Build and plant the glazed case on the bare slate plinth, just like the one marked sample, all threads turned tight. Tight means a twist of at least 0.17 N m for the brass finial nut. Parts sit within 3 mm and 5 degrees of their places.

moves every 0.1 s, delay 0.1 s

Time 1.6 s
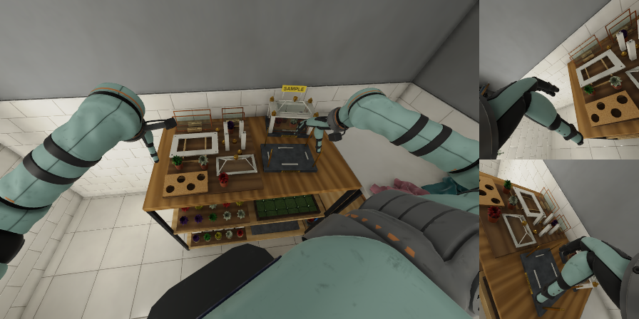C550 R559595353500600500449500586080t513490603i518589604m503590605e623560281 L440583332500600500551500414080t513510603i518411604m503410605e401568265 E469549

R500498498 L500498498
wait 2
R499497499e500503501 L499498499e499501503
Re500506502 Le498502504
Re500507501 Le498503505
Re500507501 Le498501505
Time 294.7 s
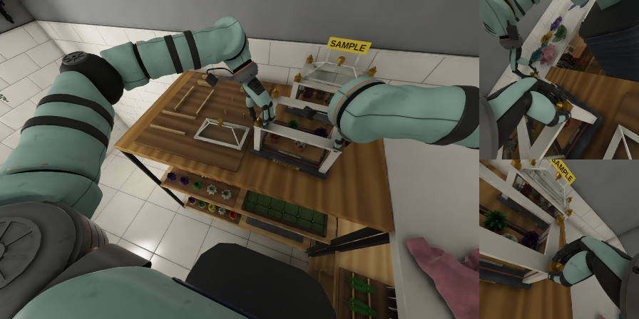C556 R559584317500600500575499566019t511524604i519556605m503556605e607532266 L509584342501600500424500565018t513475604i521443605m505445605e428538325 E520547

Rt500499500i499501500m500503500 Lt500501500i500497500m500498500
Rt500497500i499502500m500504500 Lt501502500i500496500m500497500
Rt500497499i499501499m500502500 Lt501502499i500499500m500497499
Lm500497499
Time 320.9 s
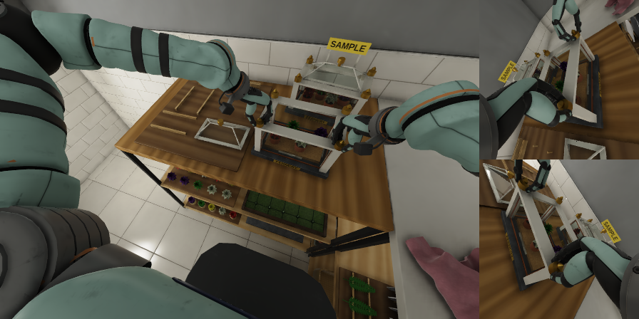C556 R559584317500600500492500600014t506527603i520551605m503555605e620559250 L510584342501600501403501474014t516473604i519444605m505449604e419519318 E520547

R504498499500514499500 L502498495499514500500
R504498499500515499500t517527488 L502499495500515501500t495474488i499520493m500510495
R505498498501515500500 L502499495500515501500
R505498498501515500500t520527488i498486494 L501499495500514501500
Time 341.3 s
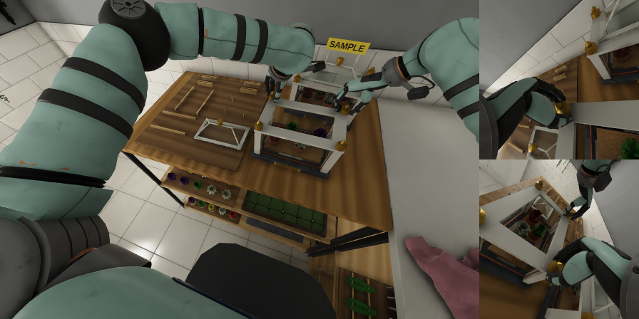C556 R573584349500600500412500548023t513522604i518558605m503557605e602556270 L523584370501600499539499408024t512479604i520442606m505442605e463521323 E520547

R498498499500467499500t500502499i500499499m500500499 L499497498501467500500t501498499i499501499m500501499
R497498498500485499500t500505498i500496498m500500499 L499498498501485500500t501494498i499501499m500502498
R498497497500506498500t500510497i500493498m500499499 L499498498500505500500t502490497i499503498m500505497
R499498496500527498500i500494498 L499498497500525501500
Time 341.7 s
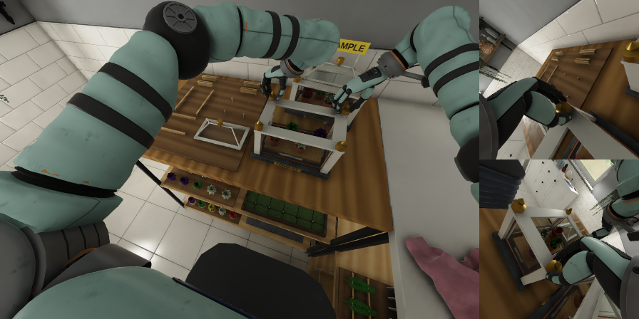C556 R573584350499600500400499503020t514523604i518556605m503555605e587548280 L523584370501600500577500436019t512477604i520446605m506444605e477523318 E520547

R499498496500539499500t500511497i500495499 L499498498500538501500i499504499
R499498497500546500500t502511498i499494499m500498500 L499498498500546500500t499491498
R499498498501552500500t505510498 L498498498500551499500t499492498m499505499
R499498498501554500500 L498498499500554499500
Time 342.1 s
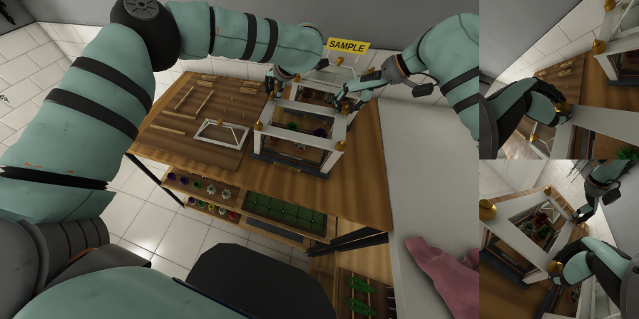C556 R573584349501600499416501554017t510525604i518555605m503554605e603556269 L523584370499600500534500406017t514475604i520446605m506445605e462521323 E520547

R499498498501554501500 L498498499499554499500t499492498e454517507
R498499498501554501500 L498498499499554499500
R498499498501555500500 L498499499500555499500
R499498499501555500500 L498499499500554499500
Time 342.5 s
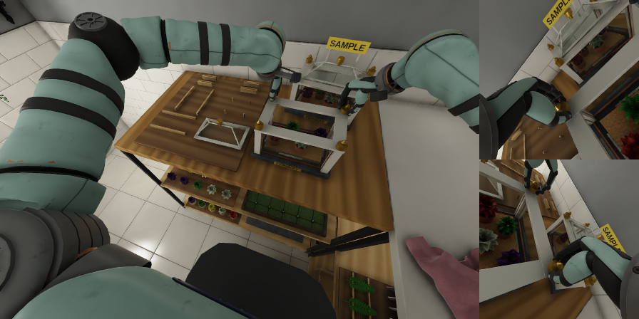C556 R573583349500600499482501598017t511525604i517556606m503554605e611554262 L523583370499600500453499412017t513475604i519446605m505445605e441527326 E520547

R499498499501554500500t504508498i500491498 L498498500500553499500
R499498499500554499500 L499498500499554499500t498492498i500504499
R499498499500555499500 L499498500499554500500
R499498499500554499500 L500498500499553499500
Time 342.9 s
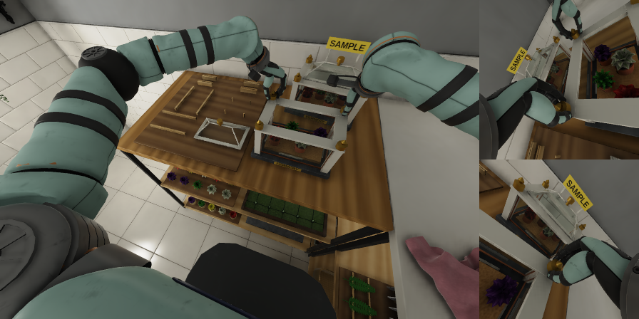C556 R573583349499600500561501579017t513526604i518556606m503554605e604547270 L523583370499600501403499475017t514475604i520446605m505445605e438539327 E520547

R499498499500550499500t502507498i499492498 L500498499499549499500t497493498i500503499
R500497499500516498500t501503499i499497499m500499499 L500499498499516499500t499497499i500502499m500502499
R500498499500473499500t499500500i500501500m500501500 L501499498500473500500t500501500i499500500m500499500
R500498498500451500500t500499500m500502500 L500498498500451501500t500501500i499499500
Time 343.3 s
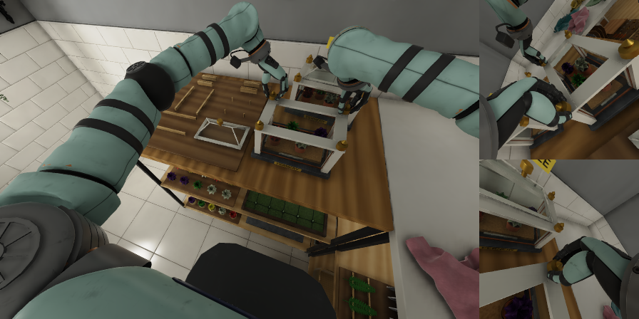C556 R573583349500600500594500533017t513525604i518556606m503554605e593540278 L523583370500600500405500532017t514476604i520446605m505445605e451545327 E520547

R500498498500446500500t500498500i501501500m500502500 L500498498500446500500t500501500i499498500m500498500
R500498499501446500500t500497500i500501500m500503500 L500499499500445499500t500502500i500498500m500498500
R500498500501446500500t500497500i500501500m500503500 L500499498499445498500i500498500
R500498500500445500500 L500498498500445498500t501501500
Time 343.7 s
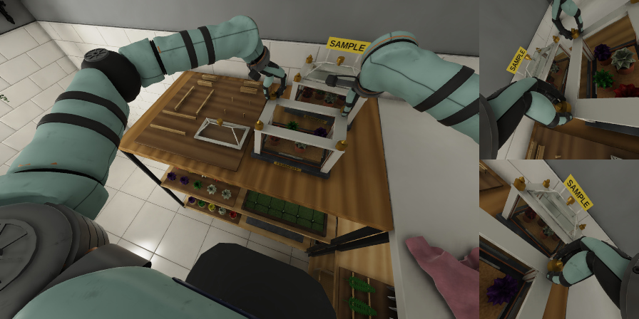C556 R573583349500600499543501590022t513523604i519559606m503557605e607550267 L523583370498600501411499455022t513478604i520444605m505443605e437537327 E520547

R501499499500445500500m500501500 L500498499500445499500t500501500
R501499499501446501500 L501498499500445500500
R502498500500447501500t500499500 L500498500500445501500
R501498501500446501500i500499499 L500498500501445501500t499501500e552485492
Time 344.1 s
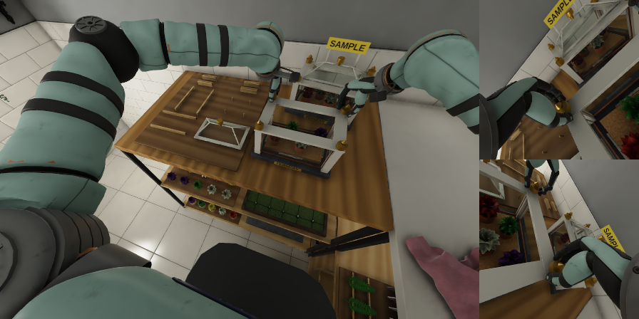C556 R573583349501600500462501592025t513522604i518560606m503559605e611556262 L523583370501600499473499404024t514479604i520442605m505442605e445526326 E520547

R499499500500446501500t500501500i499495499m501499500 L499498499501445501500t499498500i500501500m501502500
R498499499500450500500t500504500i499493499m501495500 L499498499501449501500t499495500i500504500m501505500
R498498499500455499500 L499498498500455501500m500505500
R498497499500463499500t500499500i500496500m500495500 L499498498500463501500t500501500i500504500m500505500
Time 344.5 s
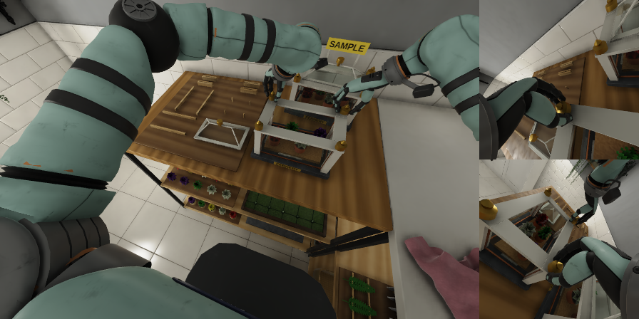C556 R573584349500600500407500537022t513522604i518556605m503558605e599554272 L523584371501600500551500414022t513478605i520443605m505443606e466522322 E520547

R498498498500480499500t500502500i500499500m500501500 L499497498501479500500t501497499i500500499m500502499
Rt500506499i500496499m500500499 Lt501493498i500501499m500504498
Rt501512497i500495498m500499499 Lt501488497i499502499m500505497
Ri500494498
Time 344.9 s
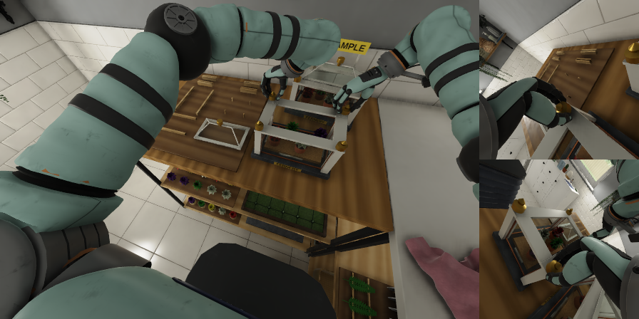C556 R573584349499600500400499503020t513522605i517555605m504555605e588548280 L523584370501600501577500437019t513477604i520445605m506445606e477523318 E520547

Rt501512497i500493498m500497500 L499498498i499504499m499507497
Rt501509498m500498500
R499498497500513499500t501507499i500494499m500499500 L499498498500513500500
R499498497500530500500 L499498498499530501500
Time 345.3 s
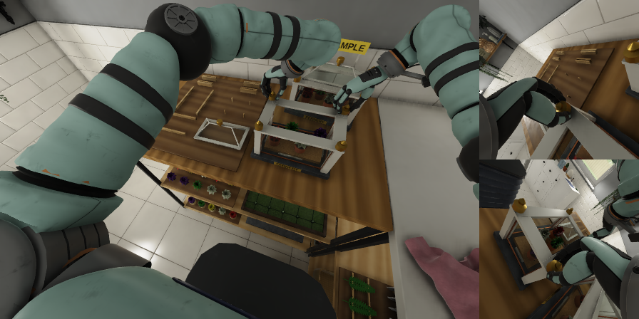C556 R573584350500600500400500503017t513524604i518555605m503553605e588548280 L523584370500600501577500437018t513475604i520445605m505444605e476523318 E520547

R499498496500540500500t501508498i499493499 L499498498499540500500
R499498497501547500500t502510497i499493498 L499498498500547499500
R499498498501553501500t504511497i499492498m500498499 L498498498500552500500e451509512
R499498498501554501500t504510497 L499498499500554500500
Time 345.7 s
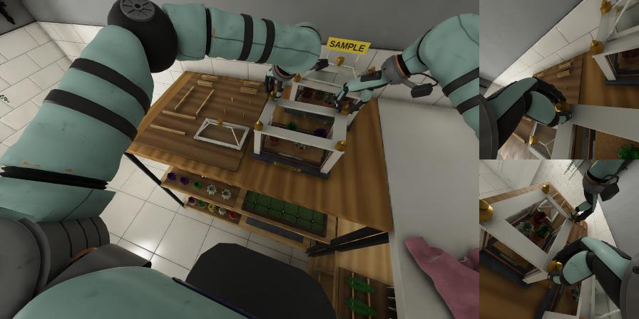C556 R573584349502600499418502557017t511524604i518555606m503554605e604556268 L523584370500600500530500405017t514475604i519446605m505445605e460522323 E520547

R499498498501554501500 L499498499500555499500
R499498498501554501500e504491498 L498499499500555499500t498491498
R499498498501554500500 L498499499500554499500
R499498498501555500500 L499498499499554499500
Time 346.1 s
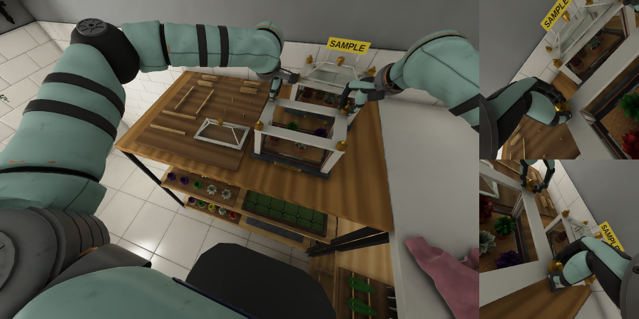C556 R574584349500600499486501599017t511525604i518555606m503554605e612552262 L523583370499600500450500414017t514475604i519446604m505445605e441529326 E520547

R499498498501555500500 L499498499499554500500
R499498499500555500500 L499498500500554499500
R499498499500554499500 L499498500500554499500
R499498498500553498500t503508498i499490497m500497499 L500499499499554499500t497491497
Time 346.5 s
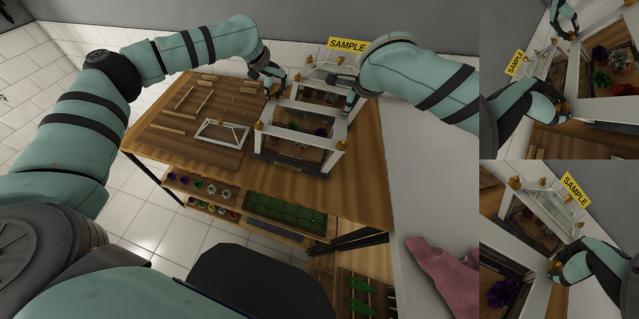C556 R574584349499600500564501576017t512525604i518556606m503554605e604546270 L523583370499600500402499478017t514475605i519446604m505445605e439540327 E520547

R499497499500545499500t502506499i500492498m500498500 L501498499499545499500t497493498i500502500m500504499
R500497499500507499500t500502500i500497500m500499500 L501498499500507499500t499498500i500501500m500501500
R500498498500467499500t499500500i500501500m500501500 L501498498500467500500t500501500i500499500m500499500
R499498498500450500500t500499500i500502500m500502500 L500498498500449500500t500501500m500498500
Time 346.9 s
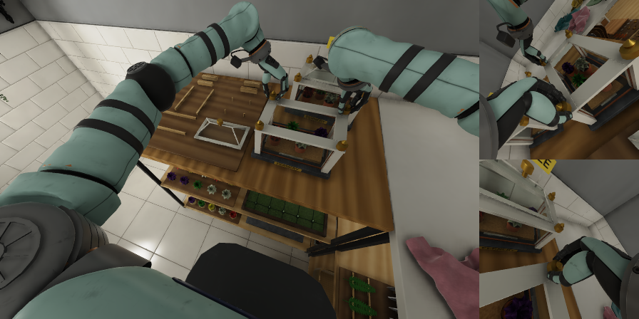C556 R574583349500600500593500536017t513524604i518556606m503553605e593540277 L523583370500600500404500529018t514476605i520446605m505445605e451545327 E520547

R500498499500446500500t500498500i500502500m500503500 L500499498500445500500t500501500i500498500m500498500
R500498499500445500500t500497500i500501500m500503500 L500499498500445499500t501501500i500498500m500498500
R500499499500445500500i500501500 L500498498500446499500
R500499499500446501500 L500498498500446499500t500502500
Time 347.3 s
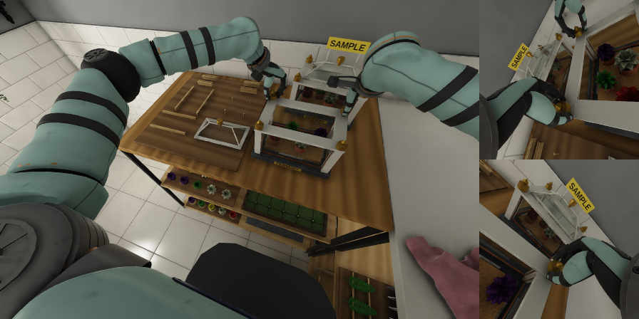C556 R573583349501600499539501592022t513523604i518559606m503557605e607549267 L523583370499600500413499451022t514478605i520444605m505443605e437537327 E520547

R501499499500446501500 L501498499501446499500
R501498499500446501500i500501500 L501498499501446500500i500501500e539478497
R500499500500447501500 L500498500500445501500t499501500i500500501
R500499500500446501500i500500499 L499498500501445501500
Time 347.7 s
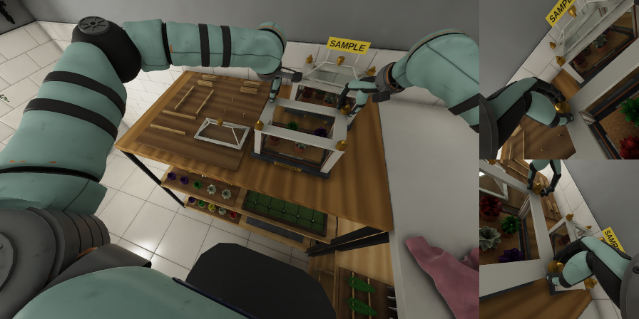C556 R574583349501600499458501591025t512522604i518560606m503558605e611555263 L523584370501600499477500403025t514480605i520443605m505442605e446526326 E520547

R499499499500446501500t500503500i500493499m500498500 L499498499501446501500t499496500i500501500m501503500
R498498499500451500500t500505500i500492499m500495500 L499498499500451501500t499494500i500506500m501505500
R498498500500456499500i500494500 L499498498500456501500m500505500
R498497499500466499500t500501500i500499500m501500500 L499497498500466501500t500496499i500502499m500501499
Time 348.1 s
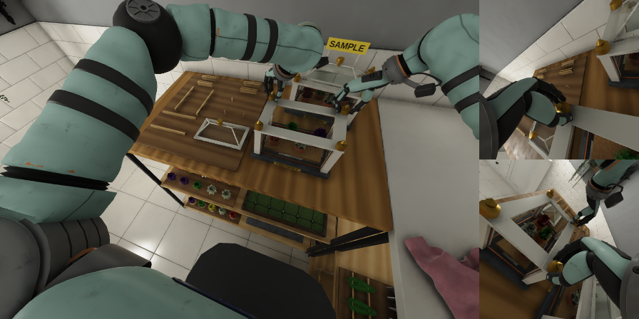C556 R574584349500600500406500533020t513523605i518556606m503556605e599554273 L523584371501600500554499416021t513478605i520444605m506444606e467522322 E520547

R498497497500483499500t500504499i500496499m501501500 L499497497500483501500t501492498i499502499m499503498
R498498497499504499500t501509497i500493497m500500499 L499498497501504501500t502489496i499503498m500505497
R499498497499525498500t501511497m500498499 L499498498501524500500t502490497
R499498496500538499500 L499498498500537500500t501489497i499506499m500507498
